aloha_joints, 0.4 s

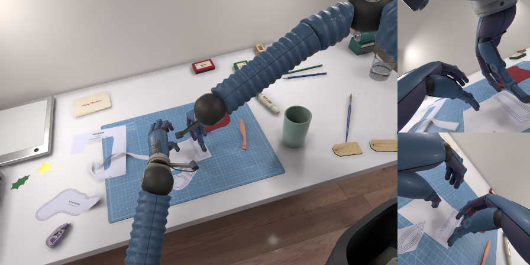R joints 113 7 -110 96 -113 76 -75, 725 177 48, -3 1 -100, 99 -16 -3, 40, tips 14 1 143, 24 60 143, 5 52 135, -12 53 132. L joints 35 54 -28 118 37 -31 44, 765 253 66, 51 -49 -71, -77 11 -63, 55, tips 15 -6 144, 23 -76 142, 6 -77 142, -10 -77 137. Torso joints 231. Camera 102 472 850, 60 -29 -74, -52 -85 -9
[0.608, 0.941, -0.487, 2.067, 0.637, -0.533, 0.768, 0.47, 0.015, -0.006, 0.144, 0.023, -0.076, 0.142, 0.006, -0.077, 0.142, -0.010, -0.077, 0.137, 1.979, 0.119, -1.928, 1.683, -1.980, 1.330, -1.307, 0.34, 0.014, 0.001, 0.143, 0.024, 0.060, 0.143, 0.005, 0.052, 0.135, -0.012, 0.053, 0.132, 0.231]

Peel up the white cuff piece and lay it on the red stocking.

[0.608, 0.942, -0.487, 2.066, 0.638, -0.532, 0.768, 0.48, 0.015, -0.006, 0.144, 0.023, -0.076, 0.142, 0.006, -0.077, 0.142, -0.010, -0.077, 0.137, 1.979, 0.119, -1.928, 1.682, -1.980, 1.330, -1.307, 0.22, 0.013, 0.000, 0.142, 0.023, 0.052, 0.142, 0.005, 0.030, 0.117, -0.009, 0.030, 0.115, 0.231]
